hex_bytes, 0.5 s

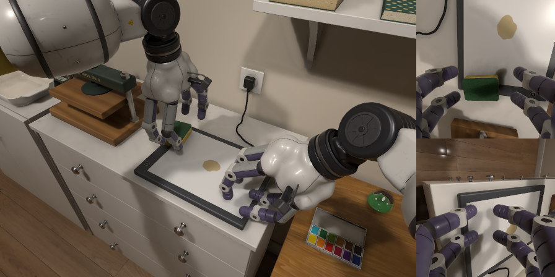R 94 527 396, -49 82 29, -71 -57 42, 31, tips 30 -29 235, 29 27 234, -29 27 234, -29 -28 235. L -73 486 612, 11 99 12, -46 16 -87, 109, tips 30 67 235, 29 -67 235, -29 -67 234, -29 67 234. Camera 585, 1 66 75, 100 -1 0

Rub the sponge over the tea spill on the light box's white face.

800800800800800800D5F7F38067FF80080080080080080080080080067C76892F7EA7E16C8753800800800800800800800800800800800800
